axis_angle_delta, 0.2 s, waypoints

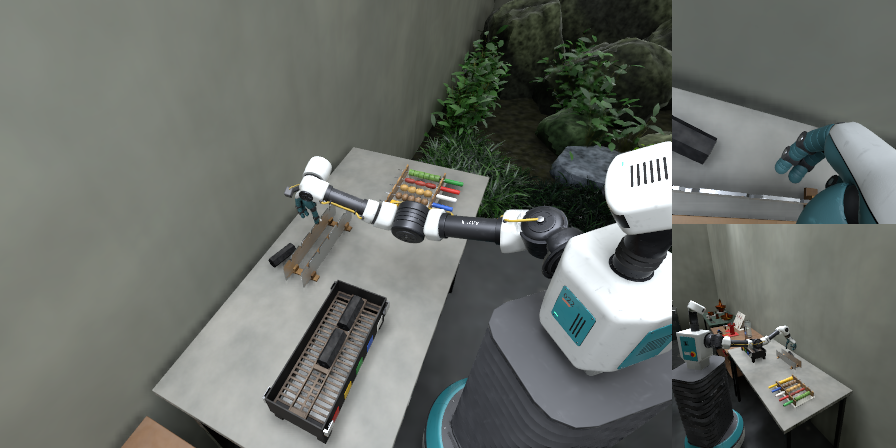R 507 -672 151, -9 21 -97, 39 -89 -23, 58, tips 15 10 125, 23 83 126, 6 83 126, -10 40 66, -22 39 60. Base. Camera 623 282 1030, -15 -70 -69, -96 27 -6

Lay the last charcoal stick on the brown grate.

position: 0.0 0.0 0.1; rotation: -0.64 -0.74 -0.19 0.1; gripper: 5.9; thumb: 0.0 0.0 0.0; index: 0.0 0.0 0.0; ring: 0.0 0.0 0.0; little: 0.1 0.0 -0.1
base: 2.8 -3.4 4.1
